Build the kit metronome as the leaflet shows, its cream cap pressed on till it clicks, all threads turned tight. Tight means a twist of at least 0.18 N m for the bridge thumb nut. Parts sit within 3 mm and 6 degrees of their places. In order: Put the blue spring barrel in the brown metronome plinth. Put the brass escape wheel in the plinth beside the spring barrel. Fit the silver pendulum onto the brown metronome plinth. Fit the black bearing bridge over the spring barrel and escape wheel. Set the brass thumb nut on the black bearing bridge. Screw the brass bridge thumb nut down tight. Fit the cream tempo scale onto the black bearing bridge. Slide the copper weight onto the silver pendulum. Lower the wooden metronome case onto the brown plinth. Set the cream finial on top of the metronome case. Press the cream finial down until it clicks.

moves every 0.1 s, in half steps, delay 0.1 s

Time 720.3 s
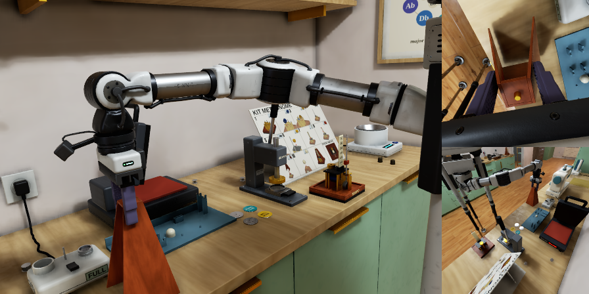C514 R452568402500600500445500583048e529515448

R552458546499482498500
R574460564497474500500
R587464576497470500500
R592466580499466498500
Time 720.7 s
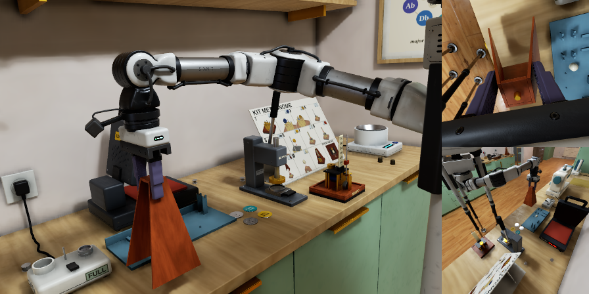C514 R464560412499600499433500574048e537511459

R595468580497466497500
R596470582497466497500
R598468583497466500500e598504570
R596468582497466500500
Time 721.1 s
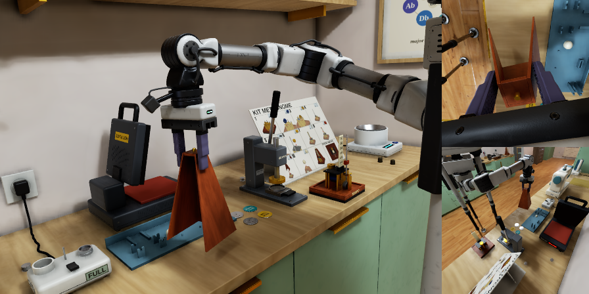C514 R487553432500600498415501553048e562508480

R596468582499464498500
R596466582499464498500
R596466582497464500500e614490534
R596466582497464500500e617486524
